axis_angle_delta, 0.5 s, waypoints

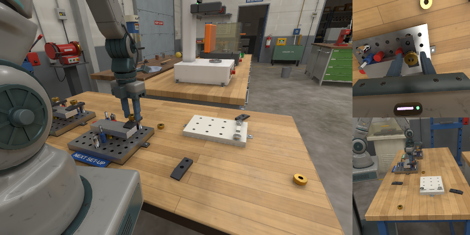R 442 -8 93, 0 -1 -100, -38 -92 1, 38. Base. Camera -71 -238 342, 89 13 -44, 13 -99 -3

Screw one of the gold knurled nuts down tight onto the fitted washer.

position: 0.0 0.0 0.0; rotation: 0.00 0.00 1.00 63.6
base: 0.0 0.0 0.0
